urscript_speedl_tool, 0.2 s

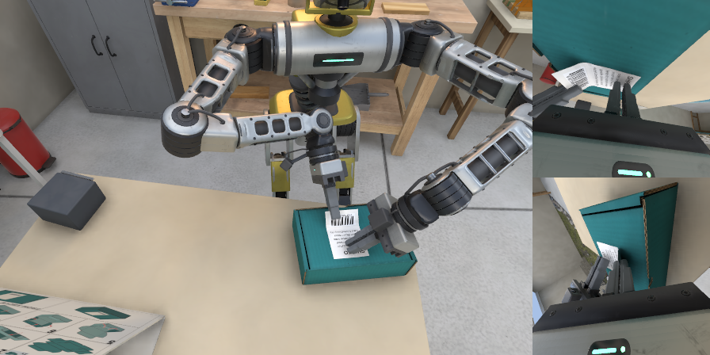R 151 584 392, 21 66 -72, -6 74 66, 0. L 181 590 314, -62 78 -6, 9 0 -100, 5. Base. Camera 681, -1 76 65, 100 1 0

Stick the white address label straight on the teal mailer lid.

speedl(in_tool([-0.002, 0.002, 0.002, 0.00, 0.00, 0.00]), a=5) # right
rq_move(255) # right
speedl(in_tool([0.001, 0.001, 0.004, 0.00, 0.00, 0.00]), a=5) # left
rq_move(237) # left
set_base([0.000, 0.000, 0.00])
